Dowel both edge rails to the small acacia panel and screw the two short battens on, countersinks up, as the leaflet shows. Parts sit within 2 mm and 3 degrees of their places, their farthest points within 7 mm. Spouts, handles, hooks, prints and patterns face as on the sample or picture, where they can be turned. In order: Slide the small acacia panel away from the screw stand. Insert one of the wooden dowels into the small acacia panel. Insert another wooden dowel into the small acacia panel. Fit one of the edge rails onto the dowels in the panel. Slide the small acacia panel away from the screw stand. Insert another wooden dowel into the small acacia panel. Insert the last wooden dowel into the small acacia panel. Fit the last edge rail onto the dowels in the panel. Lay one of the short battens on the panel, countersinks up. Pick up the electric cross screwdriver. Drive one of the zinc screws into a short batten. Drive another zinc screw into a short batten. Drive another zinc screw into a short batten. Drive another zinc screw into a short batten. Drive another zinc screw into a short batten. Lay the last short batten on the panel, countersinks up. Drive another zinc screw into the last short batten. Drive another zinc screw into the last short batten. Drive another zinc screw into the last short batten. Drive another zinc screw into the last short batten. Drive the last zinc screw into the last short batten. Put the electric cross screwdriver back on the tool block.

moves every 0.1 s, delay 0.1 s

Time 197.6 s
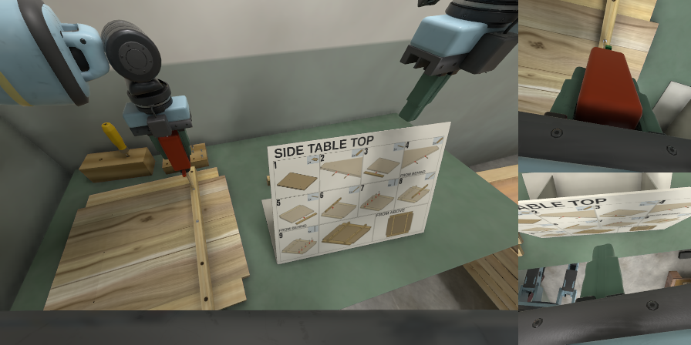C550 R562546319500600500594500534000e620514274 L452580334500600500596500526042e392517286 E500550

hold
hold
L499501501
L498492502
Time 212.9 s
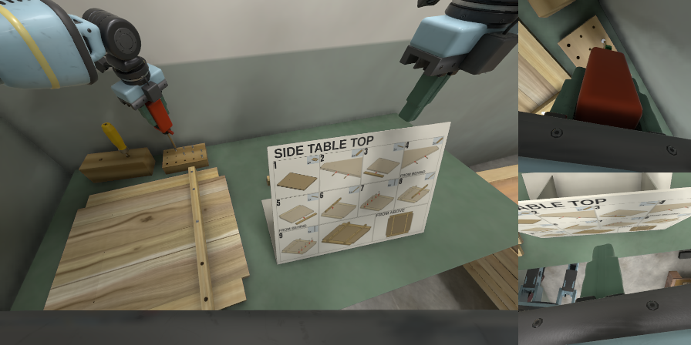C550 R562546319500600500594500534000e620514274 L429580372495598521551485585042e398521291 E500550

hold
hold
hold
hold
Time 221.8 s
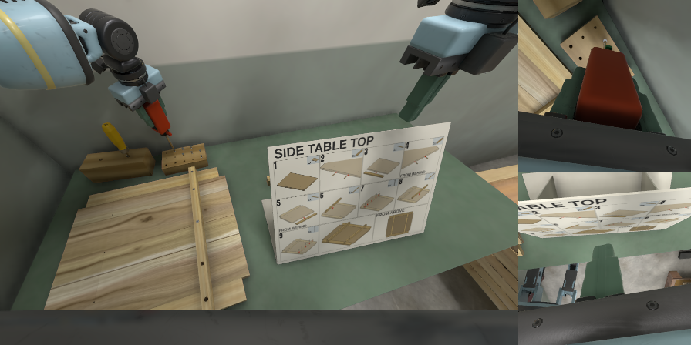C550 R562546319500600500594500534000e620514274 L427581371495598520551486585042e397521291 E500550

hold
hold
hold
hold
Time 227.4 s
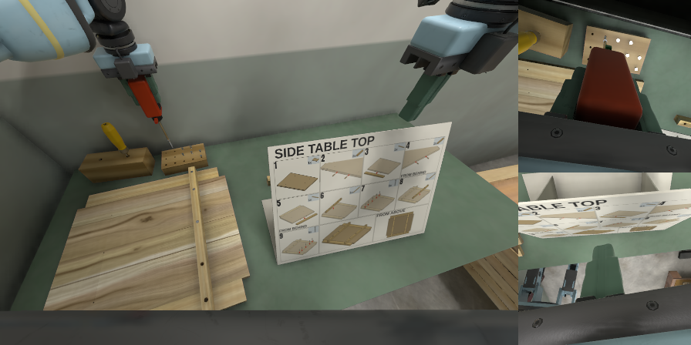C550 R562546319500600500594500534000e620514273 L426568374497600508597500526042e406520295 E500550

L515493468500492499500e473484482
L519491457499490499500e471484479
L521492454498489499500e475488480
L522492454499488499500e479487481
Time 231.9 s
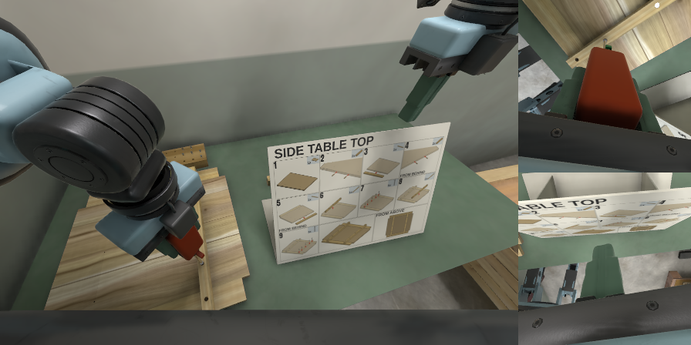C550 R562546319500600500594500534000e620514274 L469579282499600500550501587042e394507283 E500550

L500510500
hold
L500510500
hold
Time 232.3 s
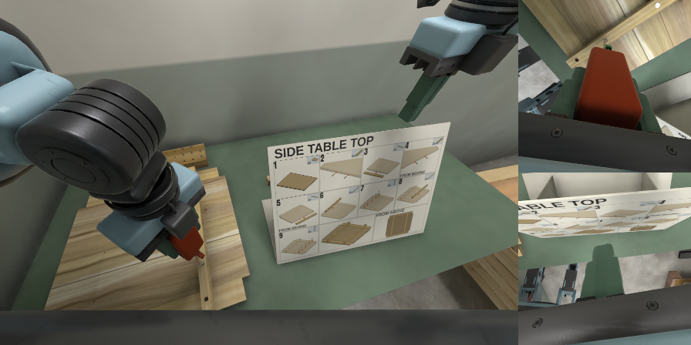C550 R562546319500600500594500534000e620514274 L469579282499600500550501587042e394507283 E500550

L499510500
hold
L500510500
L500510500
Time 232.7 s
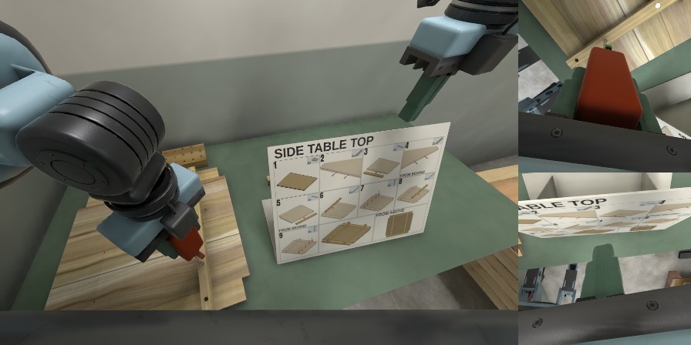C550 R562546319500600500594500534000e620514274 L469580282499600500550501587042e394508283 E500550

hold
L500510500
L500510500
L500510500
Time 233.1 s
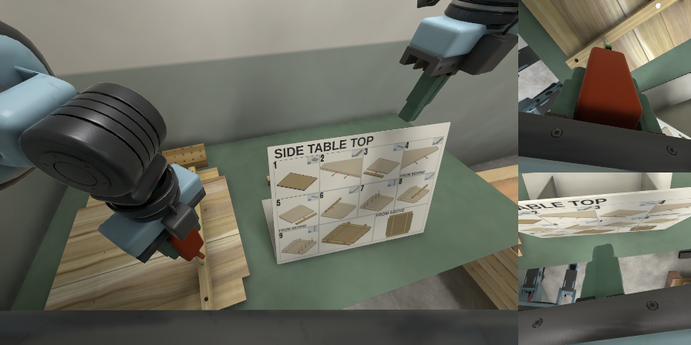C550 R562546319500600500594500534000e620514274 L469580282499600500550501587042e394508284 E500550

L500510500
L500510500
Le499503501
hold
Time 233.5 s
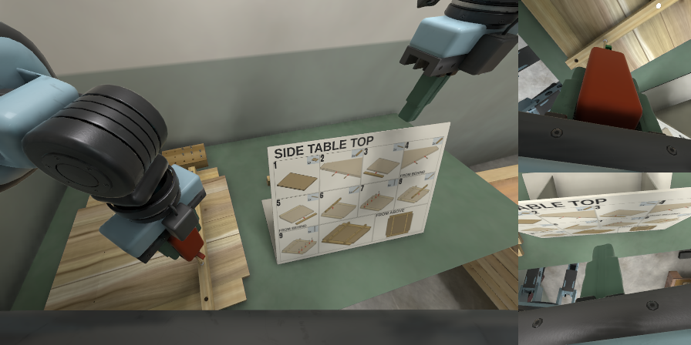C550 R562546319500600500594500534000e620514274 L469580282499600500549501587042e394508284 E500550

hold
hold
L500509500
hold
hold
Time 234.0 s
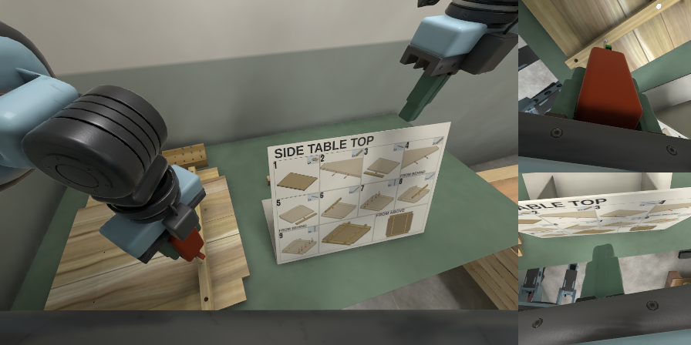C550 R562546319500600500594500534000e620514274 L469581281499600500549501587042e394507283 E500550

L500500500
L499491502
L496481509500503499500
L493477518501504499500
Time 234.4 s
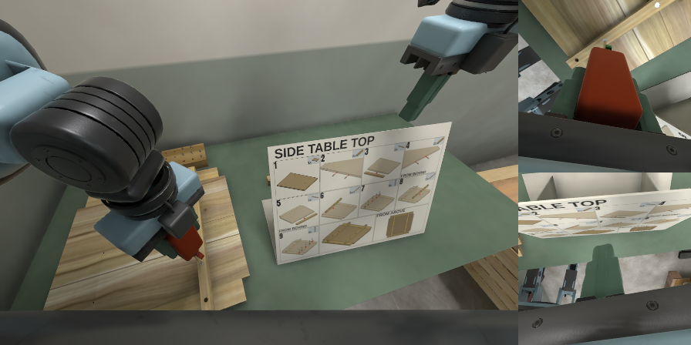C550 R562546319500600500594500534000e620514273 L469578282500600499551501586042e394507282 E500550

L487485530500508500500
L483494542500511500500e488510496
L481499547500511500500e490511498
L481498547500511500500e493511500
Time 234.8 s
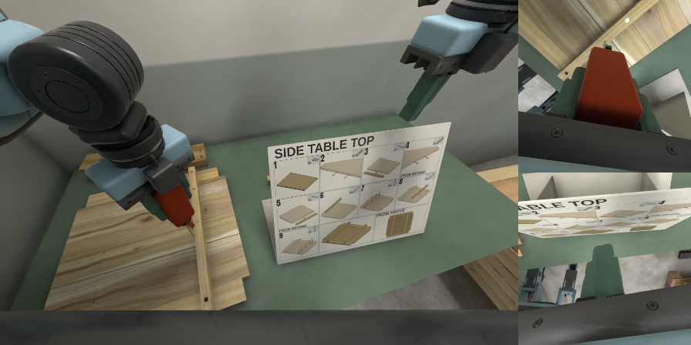C550 R562546319500600500594500534000e620514274 L463573297501600500561500579042e388509280 E500550

L481498546500512500500e497510502
L481498547501512500500e499508503
L481498548501512500500e502507505
L481498547501512500500e505506507
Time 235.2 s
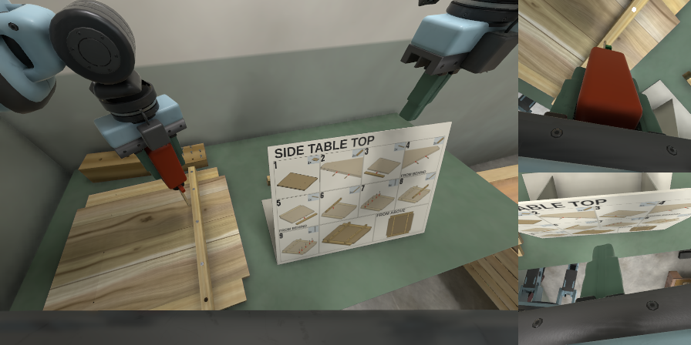C550 R562546319500600500594500534000e620514274 L455572318501600500574500567042e386514280 E500550

L481498547500512500500
L481497547501512500500
L482498547501512500500
L482497547501512500500
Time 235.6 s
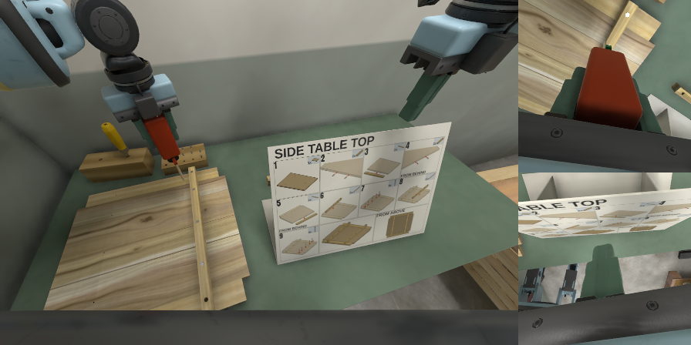C550 R562546319500600500594500534000e620514274 L446572338501600500585500552042e389517284 E500550

L482497548501512500500e521504515
L483497547501512500500e526503517
L484497544501511500500e530505519
L485498541501510500500e533507519
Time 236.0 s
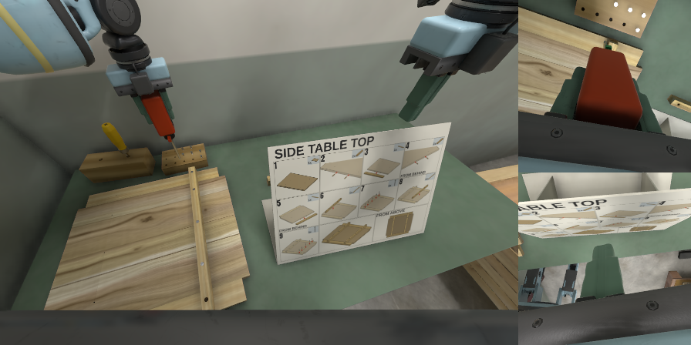C550 R562546319500600500594500534000e620514274 L438571359501600499593500536042e398520291 E500550

L488504534501508501500
L493512523501506501500
L497515513
L499506506501501500500
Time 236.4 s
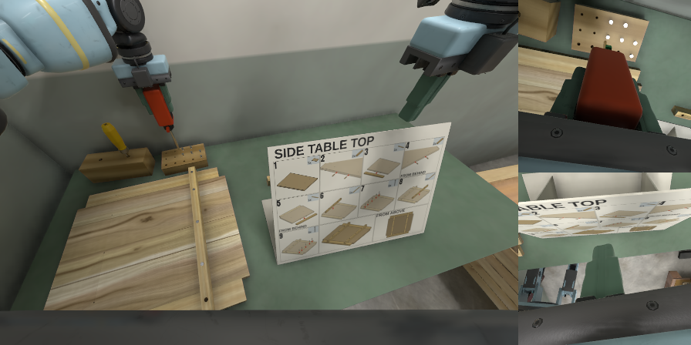C550 R562546319500600500594500534000e620514274 L433575372500600499597500526042e410525297 E500550

hold
hold
hold
hold
L503504498
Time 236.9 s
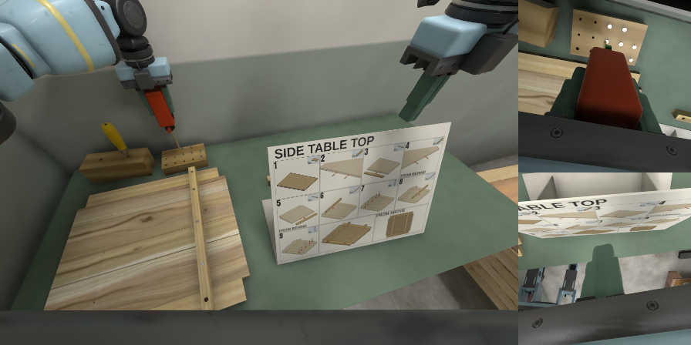C550 R562546319500600500594500534000e620514274 L433576373500600500597500526042e412526298 E500550

L506509497
L504510498
L502507499
L500506499
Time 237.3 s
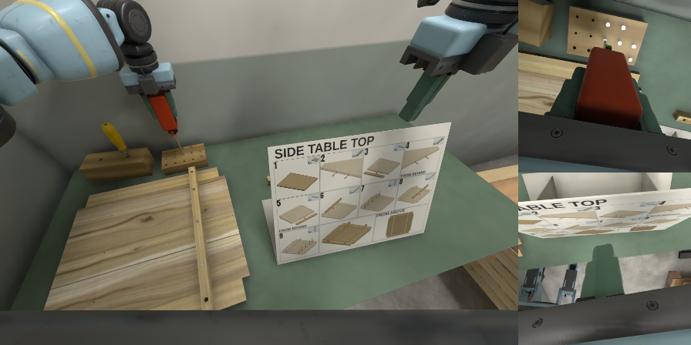C550 R562546319500600500594500534000e620514274 L434579372500600500597500526042e411527298 E500550

L500506499
L500507500
hold
hold
